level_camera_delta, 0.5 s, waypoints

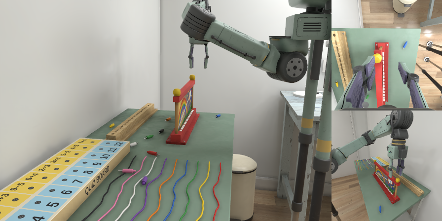R 150 140 1476, 0 100 0, 98 0 -22, 50. Base. Camera 1145, 0 23 97, 100 0 0

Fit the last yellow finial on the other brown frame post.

R584469481500500500500 B500500500
